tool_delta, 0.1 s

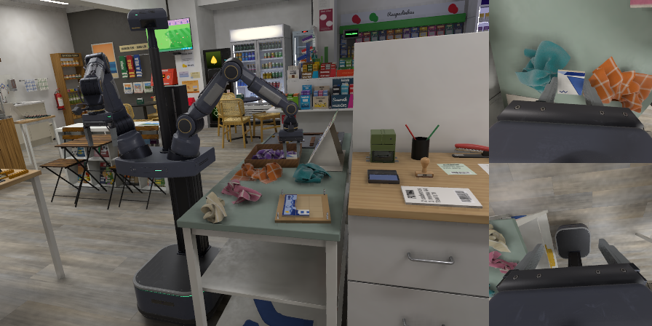R -594 270 1334, 0 100 0, -95 0 31, 110. L 193 443 1567, 0 100 0, -98 0 19, 49. Base. Camera 576, -2 28 96, 100 8 0

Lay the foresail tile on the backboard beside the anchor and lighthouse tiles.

R500500500500500500500 L500500500500500500494 B542505500
